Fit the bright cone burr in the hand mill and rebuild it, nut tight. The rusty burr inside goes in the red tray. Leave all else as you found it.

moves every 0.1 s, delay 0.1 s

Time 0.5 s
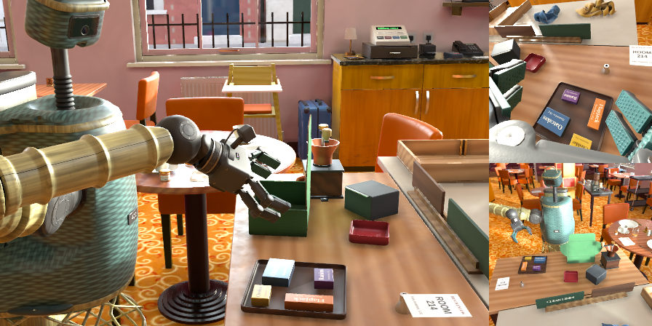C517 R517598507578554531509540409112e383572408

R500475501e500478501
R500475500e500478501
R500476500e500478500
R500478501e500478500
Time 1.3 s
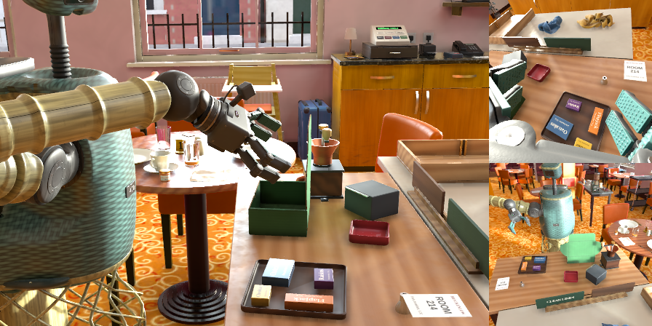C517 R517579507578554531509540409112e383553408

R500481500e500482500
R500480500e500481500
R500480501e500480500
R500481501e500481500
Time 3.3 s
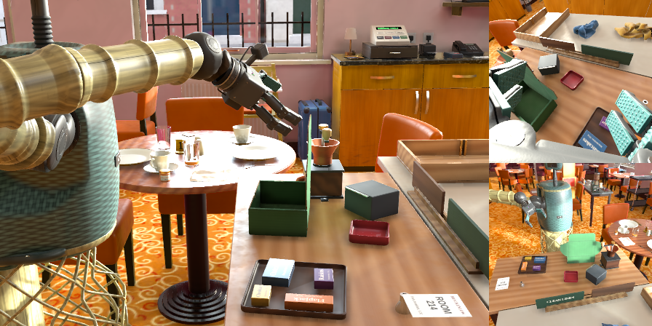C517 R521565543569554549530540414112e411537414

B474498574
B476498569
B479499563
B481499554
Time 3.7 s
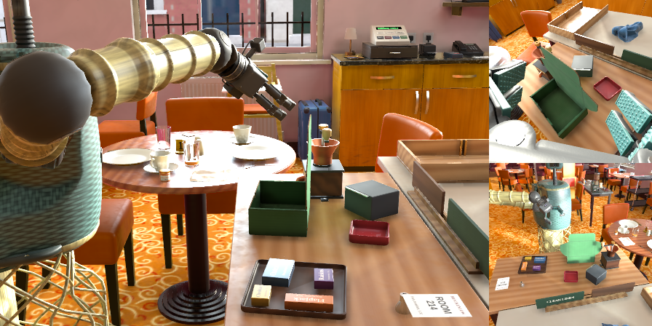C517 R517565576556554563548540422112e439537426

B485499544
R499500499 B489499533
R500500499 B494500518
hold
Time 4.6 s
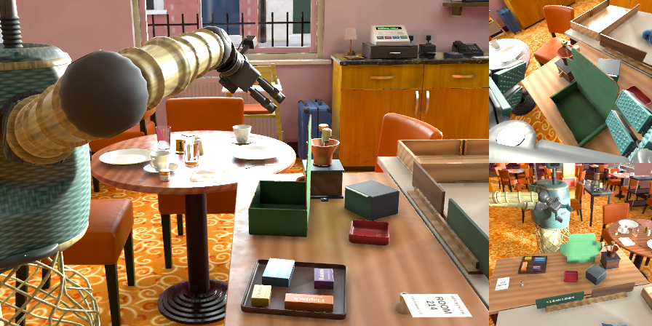C517 R512565593548554569558540429112e455538436

R502499501
R505497502501500499500
R507496504501501499500
R510495505501501499500
R512494506502501498500
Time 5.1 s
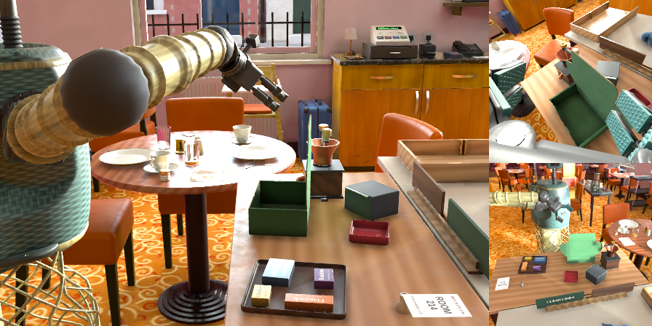C517 R514564593549553570558541429112e455536437

R515493506502501498500e502487507
R518491507502501498500e502482509
R519490509503501497500e503482510
R521490510503501496500e505484511
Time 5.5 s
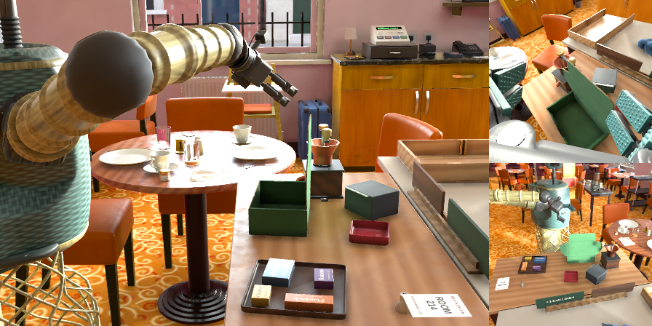C517 R521561596551549570558541429112e457531440

R523490511503501496500e506482513
R524489512503500496500e505479515
R524487514503500496500e506478517
R525486515503499496500e507478519
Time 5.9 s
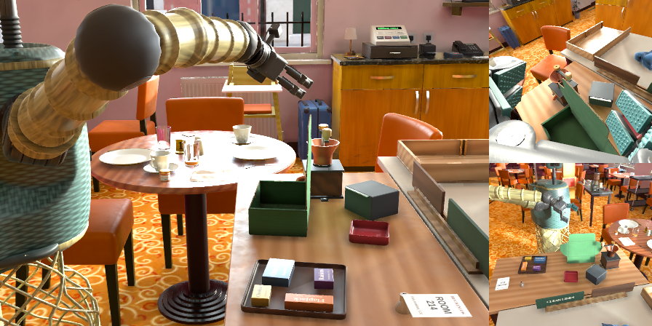C517 R531557600554544572559541431112e459522446

R526488516503498495500e507478520
R526488517502498495500e508477523
R525488519502497495500e509477525
R523489522502496495500e509477527
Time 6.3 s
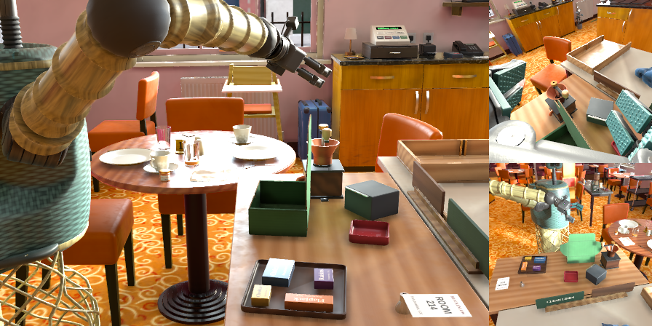C517 R542552607555538575564539434112e462512455

R522490523501495495500e510478529
R522492524500495495500e510478531
R521493525499494495500e511479533
R518495527499492496500e511481534
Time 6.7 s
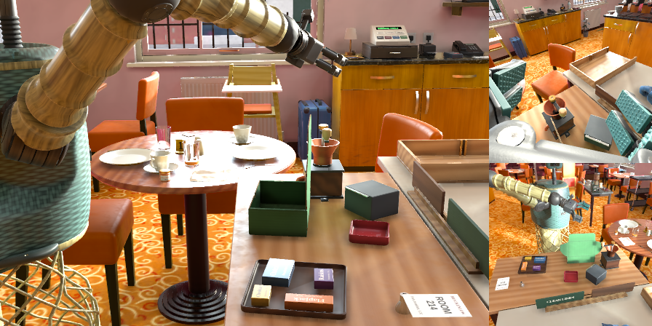C517 R553548617552533579571536439112e466500468

R516498528498491497500
R514500528496491497500
R512502529495491497500e510484539
R509505530494490498500e511488539
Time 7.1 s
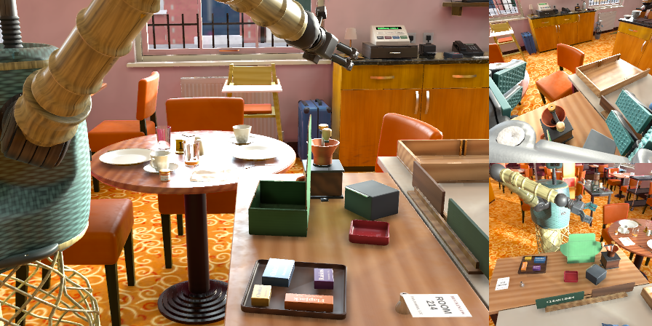C517 R560547628543534584580530448112e470490485

R508509529493490499500e510487542
R507511528492489499500e508486545
R504513528491489500500e507488546
R502515527489490500500e506490546
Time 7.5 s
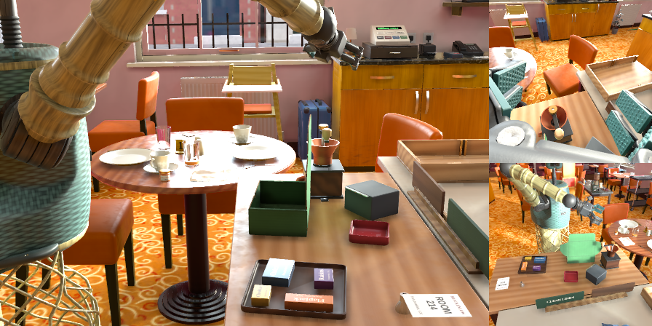C517 R564551640530542586588523458112e475485504

R501517525488490501500e506492547
R501519524487490502500e505493548
R500520522486491502500e504495548
R499520520485492501500e502497547
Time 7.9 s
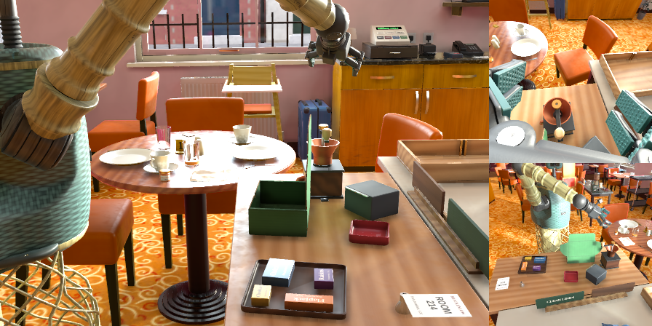C517 R565558651515557581593519469112e478481524

R498521517485493502500e501498546
R498521516484493502500e501500546
R498520515484494502500e500501545
R498519513484495501500e499503544
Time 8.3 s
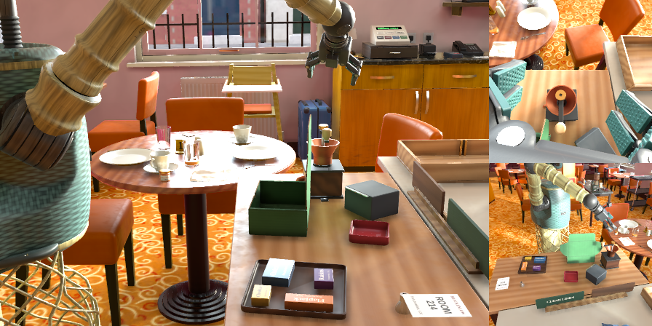C517 R565567659504574567596516476112e479481544

R498517511484496501500e498504542
R498516509484497501500e498505540
R498515509484497500500e497505538
R498514508484498500500e497506537
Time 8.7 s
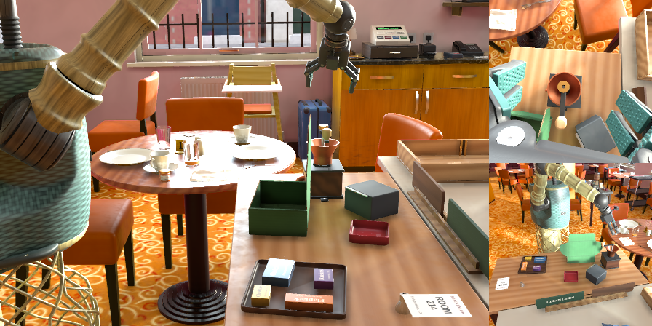C517 R564575663498588548597513480112e479482561

R498511507485499500500e496507534
R498509506486499500500e496508531
R498508505487499499500e496508529
R499507505488499499500e495507527
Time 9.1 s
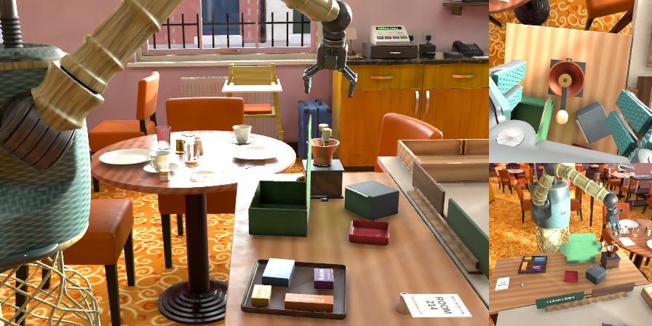C517 R564581666497596528597509480112e478486576

R498505505489500499500e495506525
R498504505491500498500e496506522
R499504504492500498500e496506518
R499503503492500499500e497506516
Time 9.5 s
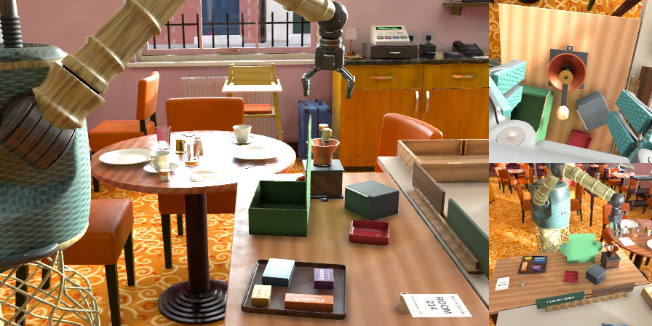C517 R563583668498599512598505479112e477488586

R499502503494501499500
R499501503495501499500
R498501502496500499500
hold
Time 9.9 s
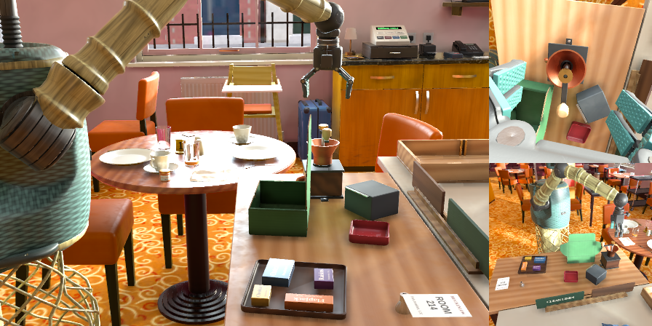C517 R563584670499600503598501478112e475490593

R500500500499500500500
hold
hold
hold
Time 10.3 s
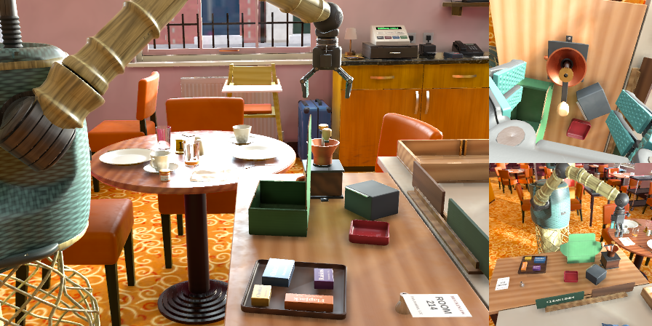C517 R563584670500600500598500478112e475491594

hold
R499503500500501499460
R498508500500503499460
R497515500500507500460e501503502
R497522499500510500460e502504503
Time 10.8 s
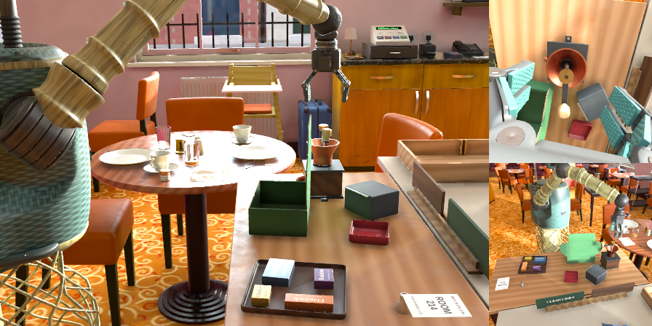C517 R562586670500600500597500475086e474491595

R497527498500512500469
R496527498500512500500
R497523499500511500500
R499517499500510500500
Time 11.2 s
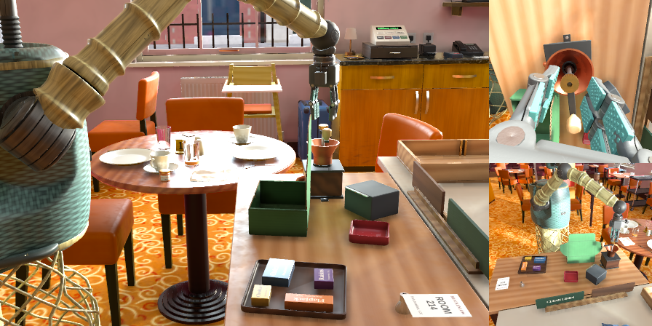C517 R561598669500600500591500459042e475493597

R500511499500507500500
R499507500500504500500
hold
hold
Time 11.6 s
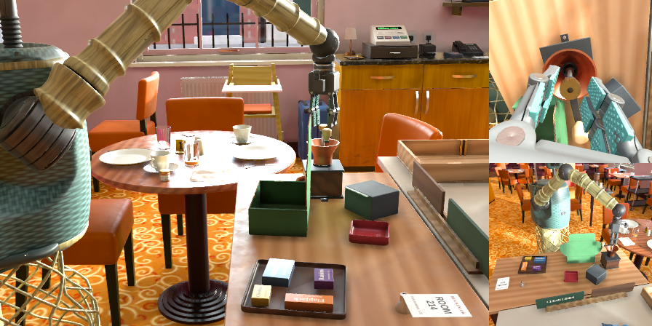C517 R561602669500600500587500451042e475494600

hold
R500501500
R500502500500501500473
hold
hold
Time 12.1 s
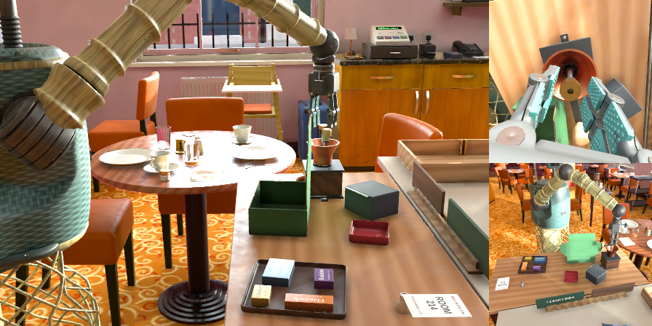C517 R561603669500600500587500450037e475494600

R500499500
hold
hold
R500499500500498499500
